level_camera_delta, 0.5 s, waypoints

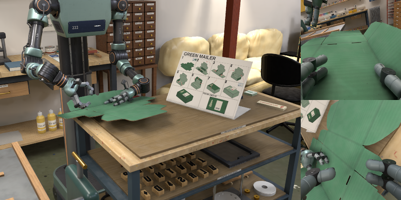R -279 516 1455, 71 65 28, -18 55 -82, 45, tips 0 -32 129, 12 30 131, -12 30 131. L -211 602 1657, -75 22 -62, -56 29 78, 80, tips 0 49 145, 12 -47 147, -12 -48 146. Base. Camera 636, 0 33 94, 100 0 0

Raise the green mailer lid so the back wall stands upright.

R523507456531528511501t500500500i500500500 L501508500498499497501t500500500i500500500m500500500 B500500500
